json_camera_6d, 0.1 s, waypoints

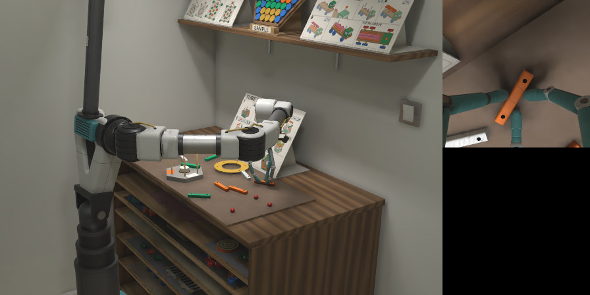R 170 130 2245, 0 95 31, -48 27 -83, 24, tips 0 -19 199, 16 9 199, -16 9 199. Base. Camera 863, 0 -95 -32
{"arm": {"position": [0.170, 0.130, 2.245], "rotation": [0.875, 0.149, -0.460, -0.483, 0.274, -0.831], "gripper": 0.024, "thumb": [0.000, -0.019, 0.199], "index": [0.016, 0.009, 0.199], "middle": [-0.016, 0.009, 0.199]}, "base": [0.000, 0.000, 0.000]}

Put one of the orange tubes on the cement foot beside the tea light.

{"arm": {"position": [0.170, 0.136, 2.247], "rotation": [0.876, 0.145, -0.461, -0.483, 0.276, -0.831], "gripper": 0.018, "thumb": [0.000, -0.016, 0.199], "index": [0.012, 0.007, 0.199], "middle": [-0.012, 0.007, 0.199]}, "base": [0.000, 0.000, 0.000]}
